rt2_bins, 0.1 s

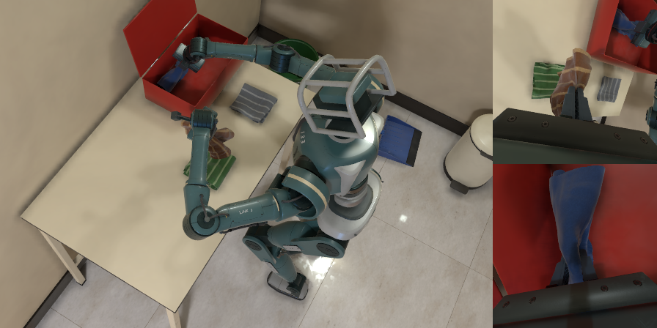R 712 -151 42, 44 -9 -89, -90 -10 -43, 20. L 430 147 225, 22 -34 -92, 0 -94 34, 3. Base. Camera -70 940 1758, 18 -44 -88, -86 -50 7

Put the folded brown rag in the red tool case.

0 128 128 127 128 128 128 230 128 128 128 128 128 128 255 128 128 128
